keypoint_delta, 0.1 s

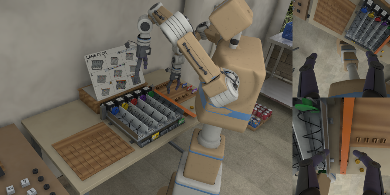R 274 981 1606, -1 100 0, 73 1 69, 63, tips 0 -40 146, 0 39 147. L 30 610 1129, 0 100 0, 29 0 96, 126, tips 0 75 146, 0 -74 147. Base. Camera 1105, 5 55 83, 100 -9 0

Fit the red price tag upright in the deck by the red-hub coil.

R533509555501501501501501501t500500500i500501500 L500500500499500500499500500 B500500500
